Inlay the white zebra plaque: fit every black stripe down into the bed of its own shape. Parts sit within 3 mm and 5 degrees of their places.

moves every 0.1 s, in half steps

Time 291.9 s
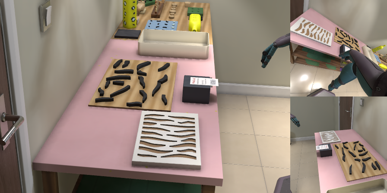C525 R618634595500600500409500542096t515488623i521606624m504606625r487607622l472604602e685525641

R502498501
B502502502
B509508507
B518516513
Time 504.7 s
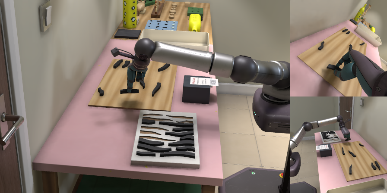C525 R486676643483599498493500600004t515533624i516559626m507545563r490543556l478541551e587639606

B502466501
B501480500
hold
hold
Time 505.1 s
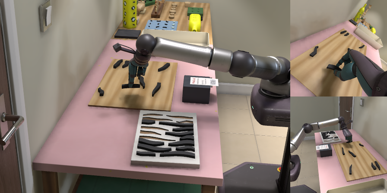C525 R487676653483599498493500600004t515533624i516559626m507545563r490543556l478541551e588639616

hold
hold
hold
hold
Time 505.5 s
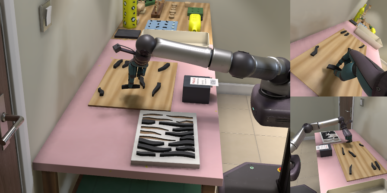C525 R487676652483599499493500600004t515533624i516559626m507545563r490543556l478541551e588639616

hold
hold
hold
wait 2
R509498487
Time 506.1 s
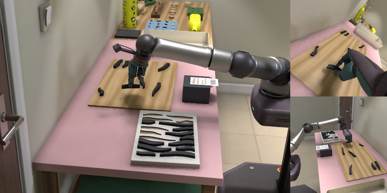C525 R487676652483599499493500600004t515533624i516559626m507545563r490543556l478541551e588639616

R519498468500502500500
R533498442500504500500
R545498418
R555500399500506500500
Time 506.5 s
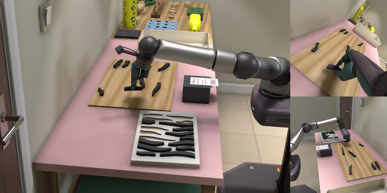C525 R491676645483599499495500600004t515533624i516559626m507545563r490543556l478541551e591639613

R562502385500506500500
R565506380500506500500e551514456
R566510378500506500500e549516459
R564514385500506498500e545520464
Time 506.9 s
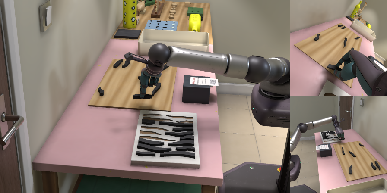C525 R500677627483598500498500600004t515533624i516559626m507545563r490543556l478541551e600641606

R558518395500506498500
R545520418
R532524440
R518518466500502500500
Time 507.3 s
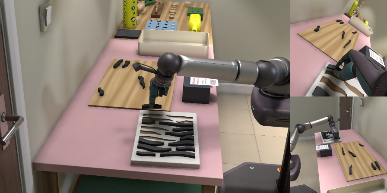C525 R508680613483599500500500600004t515533624i516559626m507545563r490543556l478541551e605643602

R511510485
hold
hold
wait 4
R502504501
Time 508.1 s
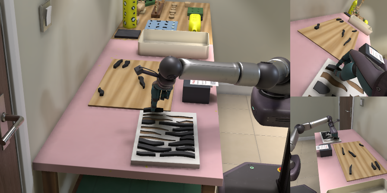C525 R509681611483599500501500600004t515533624i516559626m507545563r490543556l478541551e606644601

R500512500500502500500
R500516500
R500516500
R502512501
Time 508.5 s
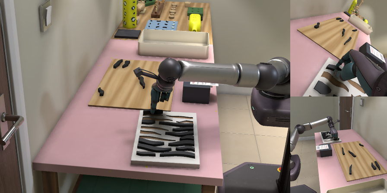C525 R509683611483599500502500600004t515533624i516559626m507545563r490543556l478541551e606645601

R502512501
R502514501
R502516501
R502512501
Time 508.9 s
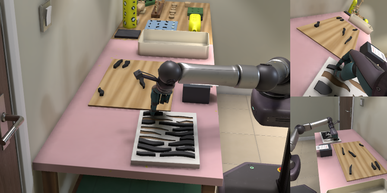C525 R509685611483599501502500600003t515533624i516559626m507545563r490543556l478541551e606646601

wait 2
R502502501t500506498i501494498
R502498501t500502499i500498499
R502496501t500499500i500501500
Rt500497500i500503500
R502488501t500495500i499505500
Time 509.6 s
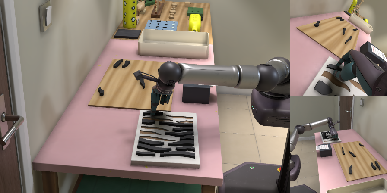C525 R509686611483599500502500600006t516531624i516561626m507545563r490543556l478541551e606646601

R502482501
R500476502t500499500m500499503r500498502l500500502
R500474502501500498500m500500504r500499504l501497503
R498480500499494490500m500498505r500497505l501498505
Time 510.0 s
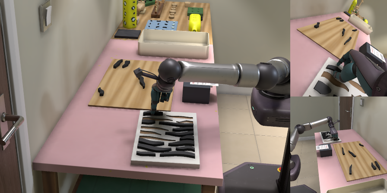C525 R509683611484599501502500600011t515529624i515565626m507544565r490542558l478540553e606644601

R498486500499486482500i500498500m499499509r500499508l501499507
R496494499500480475500t500501500m499500507r500499506l500500504
R496496499499474473500t499500500m500501505r500500504l500500503
R496498499501448479500t499501500i500498499m500501501r500500501l501500500e512490497
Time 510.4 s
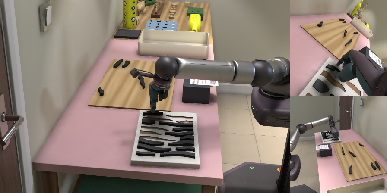C525 R509682611495600500493500600009t515529624i515564626m506543573r490540565l478539559e601643604

R498498500501420487500i500499500m500500501l500500501
R502498500501396496500t500501500
R504496501500386500500
R505498503500382502500e600430489
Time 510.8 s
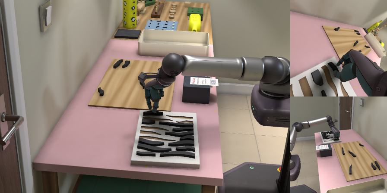C525 R508682610501600499449501586008t515530624i515563626m506543574r490540566l478539560e612637601

R505498503500380502500l501500500
R503500503501380504500
R503498503501382504500
R503498503501398504500
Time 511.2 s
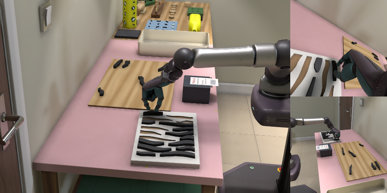C525 R508682610502600499408502539008t515530624i515563626m506543574r490540566l479539560e622622605

R504498501501418504500
R504504501501448504500
R504512501
R502520501e495496505
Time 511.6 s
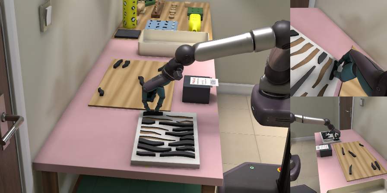C525 R508683611500600500400500504008t515530624i515563626m506543574r490540566l479539560e622610615

R502524501498496500500e495506495
R502530501e494510491
R502536501i500501500
R504536499i500502500
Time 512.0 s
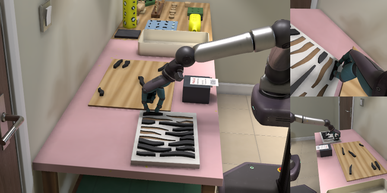C525 R508684611499600499400499502007t515530624i515561625m506543574r490540566l479539560e621610615

hold
R504536499t500501501
Ri500501500m500500499l500500499
Rr500500499
hold
Rt500499500i500499500m500500499
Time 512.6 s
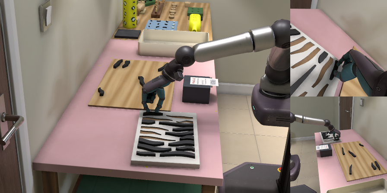C525 R508684611500600499400500502007t515531624i515562625m506544573r490540565l479539559e621610615

hold
R504532499m500500499l500500499
R504518501i500501500
R503500503t500498501i499503501m500500501r500500501l500500501
R500478523i499504501
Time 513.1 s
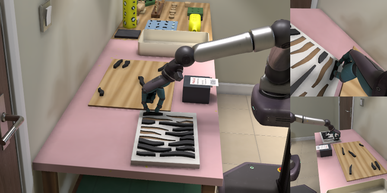C525 R508684611500600499400500502008t515530624i515562625m506544573r490540565l478539559e621610615

R494460549t500496501i499505501
R486452590i499505500
R479458621i500502500
R476472640e464464561
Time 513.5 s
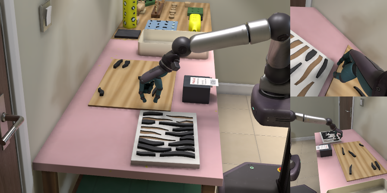C525 R506678624500600500400500502014t515526625i515567625m506544574r490540566l478539560e619605621

R473482647
R472486649
R472490651
R473492653500502502500
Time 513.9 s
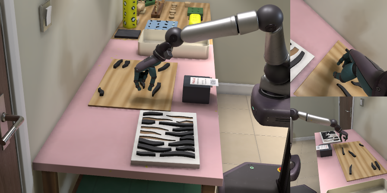C525 R501676646501600500400501502014t515526625i515567625m506544574r490540566l478539560e612600631

R473494653e447490567
R472496651
R472496651
R473498653
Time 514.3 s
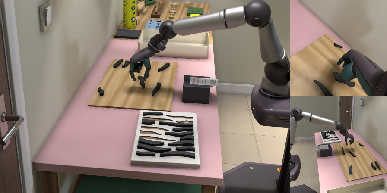C525 R496676669500600500400500503014t515526625i515567625m506544574r490540566l478539560e604599642

R473498653500502500500
R473500653e436516572
R472502651e434524572
R472504651e432528575
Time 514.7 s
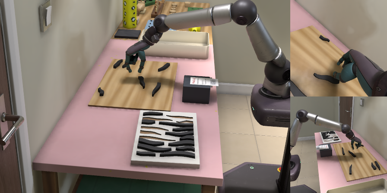C525 R491676693501600500400501504014t515526625i515567625m506544574r490540566l478539560e594600653

R473506653e434534581
R473506653
R473508653
R473510653
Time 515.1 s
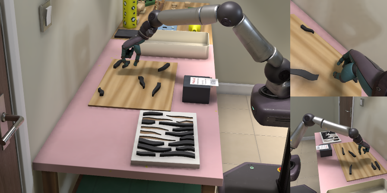C525 R486677716501600500400501504014t515526625i515567625m506544574r490540566l478539560e584606666

R474512651
R476516640
R479520627500502502500e455562592
R484522599
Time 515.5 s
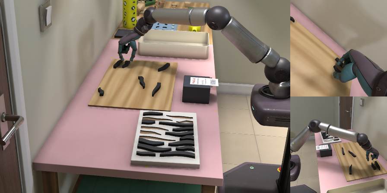C525 R481680737501600500400501504014t515526625i515567625m506544574r490540566l478539560e576614682

R490524573
R494516541
hold
hold
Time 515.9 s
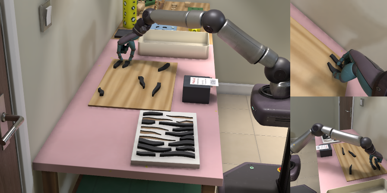C525 R480682744500600500400500505014t515526625i515567625m506544574r490540566l478539560e573619688

R500500502
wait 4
R503498497
hold
hold
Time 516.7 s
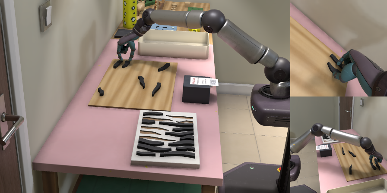C525 R480682744500600500400500505014t515526625i515567625m506544574r490540566l478539560e573619688

R501498498
hold
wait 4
R506508500
R510516499
